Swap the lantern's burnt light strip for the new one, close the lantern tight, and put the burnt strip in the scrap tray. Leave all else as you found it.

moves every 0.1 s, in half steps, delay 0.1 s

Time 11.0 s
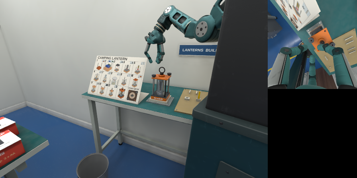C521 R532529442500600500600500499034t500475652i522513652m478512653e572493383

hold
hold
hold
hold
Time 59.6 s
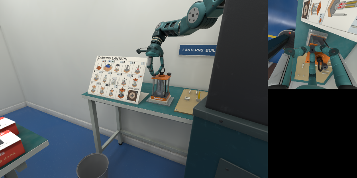C521 R529545441500600500571500570017t500483653i515509653m485508653e567481392

hold
Rt500500499
R500500500500506500500t500498499i502501500m498501500
R500500500500536500500t500492500i507504500m493504501
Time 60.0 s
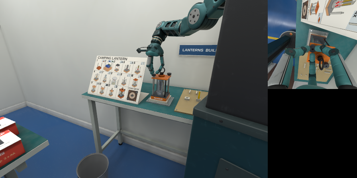C521 R529545441500600500573500569017t500483653i515509653m485508652e567482392

R502500500500568500500t500492500
R502500498500582500500
R500500498500578500500
R498500498502550502500
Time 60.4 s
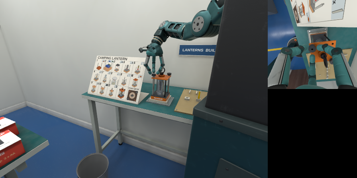C521 R529545441501600500596500527032t500475652i521512653m479512653e571492384

R498502500502520502500
R500510500500514500500
R502518500500520498500
R500516500500516500500
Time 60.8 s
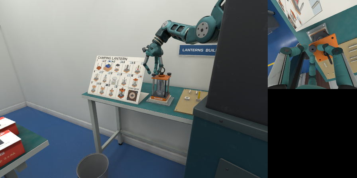C521 R529546441500600500600500506033t500475652i522512653m479512653e572495380

R500510500500508500500
R502506498500504500500
hold
hold
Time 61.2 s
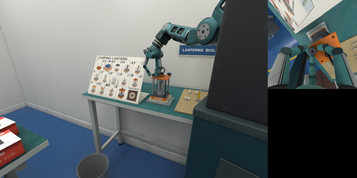C521 R529548441500600500600500500033t500475652i522512653m479512653e572495380

hold
R500500500t500505500i495497500m506497499
Rt500511500i490494500m511494499
Rt500512500i490494500
Rt500502499i496498498m504498498
